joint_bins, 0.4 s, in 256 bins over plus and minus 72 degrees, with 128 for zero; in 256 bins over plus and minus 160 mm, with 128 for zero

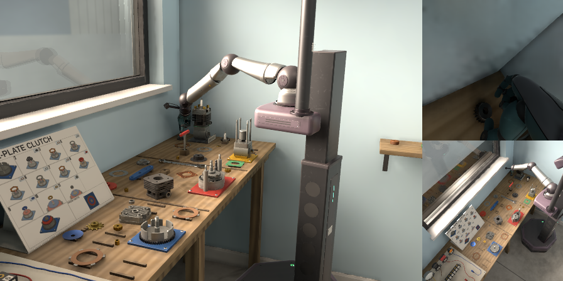R joints 12 84 11 43 121 -34 -100, 781 -158 38, 3 2 -100, 67 -74 0, 27, tips 16 17 106, 16 76 108, 6 44 75, -10 40 66, -22 39 60. Torso joints 814. Base. Camera -674 1647 618, 55 -79 -26, -82 -57 1

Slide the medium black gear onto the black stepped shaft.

129 132 129 126 126 132 124 73 128 128 128 128 128 128 128 128 128 128 128 128 128 128 128 128 128 128 128
